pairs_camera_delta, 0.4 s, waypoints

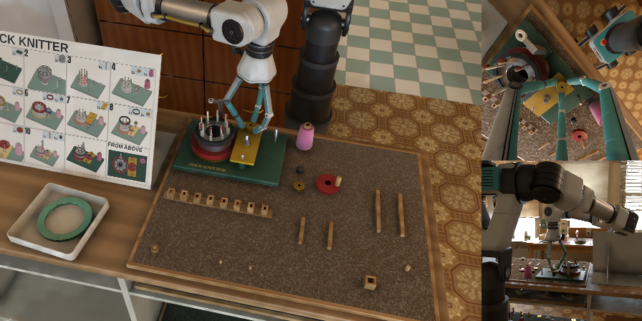R 24 -88 1066, -7 69 72, 99 -3 13, 25, tips 0 -18 199, 18 9 200, -16 9 200. Base. Camera 1583, 4 -69 -72

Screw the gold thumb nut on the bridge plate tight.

position x=+2 y=-2 z=-2 rotation rx=+3.8 ry=-41.0 rz=-42.6 grip=+3 thumb thumb_x=+0 thumb_y=-1 thumb_z=+0 index index_x=+1 index_y=+1 index_z=+0 middle middle_x=-1 middle_y=+1 middle_z=+0 | base forward=+0 left=+0 turn_left=+0.0
